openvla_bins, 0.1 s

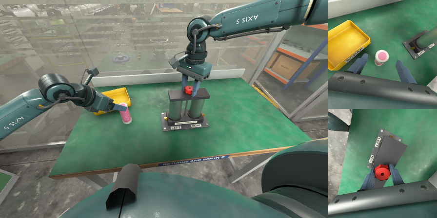R 102 -75 476, 0 71 70, -69 -51 51, 40. L -201 -20 498, 37 16 91, 83 39 -40, 80. Base. Head -14 45. Camera 471, 0 -71 -70

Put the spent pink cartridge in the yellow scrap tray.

128 128 128 128 129 129 148 128 128 128 128 128 128 185 128 128 128 128 128
